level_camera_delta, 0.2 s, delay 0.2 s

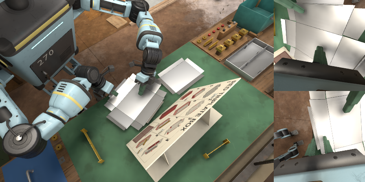R -191 699 404, 29 95 10, 79 -18 -59, 25. L -49 710 402, -31 86 -41, 52 52 68, 0. Base. Camera 725, -8 86 50, 100 10 0

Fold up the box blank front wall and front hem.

R521468484500501500488 L500517501502500500501 B500500500
